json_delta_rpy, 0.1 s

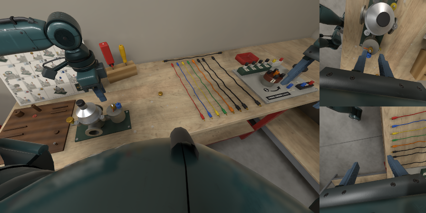R 366 -318 1102, -1 0 -100, 89 46 -1, 75. L 366 262 998, 2 -1 -100, 88 48 1, 31. Base. Head 8 53. Camera 103 11 1318, 60 9 -80, 15 -99 0

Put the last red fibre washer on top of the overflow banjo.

{"left": {"position": {"x": -1.3, "y": 18.7, "z": 10.8}, "rotation": {"roll": 0.0, "pitch": -0.1, "yaw": 0.7}, "grip": 0.31}}
